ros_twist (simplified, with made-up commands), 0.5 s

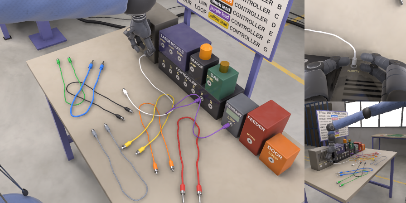R 922 -134 64, 10 -1 -100, 20 98 1, 25, tips 0 -24 159, 15 23 160, -15 23 160. Base. Camera 93 -925 874, 53 47 -70, 66 -75 0

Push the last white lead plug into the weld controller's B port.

twist: {linear: {x: -0.185, y: -0.057, z: 0.040}, angular: {x: -0.01, y: 0.01, z: 1.05}}
gripper: {position: 0.025}
thumb: {thumb_x: 0.000, thumb_y: 0.000, thumb_z: 0.000}
index: {index_x: 0.000, index_y: 0.000, index_z: 0.000}
middle: {middle_x: 0.000, middle_y: 0.000, middle_z: 0.000}
cmd_vel: {linear: {x: 0.000, y: 0.000}, angular: {z: 0.000}}
